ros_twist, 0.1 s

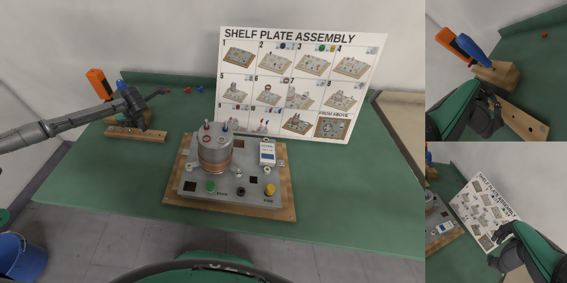R 430 -333 410, 0 0 -100, 94 34 0, 31, tips 15 24 124, 24 70 126, 6 70 125, -10 40 66, -22 39 59. L 530 360 49, 0 0 -100, -54 -84 0, 5, tips 18 -32 107, 18 -59 108, 7 -44 66, -10 -41 58, -22 -41 53. Base. Head 8 48. Camera 104 11 558, 61 9 -78, 14 -99 -1

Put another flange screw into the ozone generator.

right_twist: {linear: {x: 0.000, y: 0.000, z: 0.000}, angular: {x: 0.00, y: 0.00, z: 0.00}}
right_gripper: {position: 0.031}
right_thumb: {thumb_x: 0.000, thumb_y: 0.000, thumb_z: 0.000}
right_index: {index_x: 0.000, index_y: 0.000, index_z: 0.000}
right_middle: {middle_x: 0.000, middle_y: 0.000, middle_z: 0.000}
right_ring: {ring_x: 0.000, ring_y: 0.000, ring_z: 0.000}
right_little: {little_x: 0.000, little_y: 0.000, little_z: 0.000}
left_twist: {linear: {x: 0.046, y: -0.111, z: 0.047}, angular: {x: 0.00, y: 0.00, z: -0.68}}
left_gripper: {position: 0.000}
left_thumb: {thumb_x: 0.000, thumb_y: 0.000, thumb_z: 0.000}
left_index: {index_x: 0.000, index_y: 0.000, index_z: 0.000}
left_middle: {middle_x: 0.000, middle_y: 0.000, middle_z: 0.000}
left_ring: {ring_x: 0.000, ring_y: 0.000, ring_z: 0.000}
left_little: {little_x: 0.000, little_y: 0.000, little_z: 0.000}
cmd_vel: {linear: {x: 0.000, y: 0.000}, angular: {z: 0.00}}
head: {pan: 0.00, tilt: 0.00}
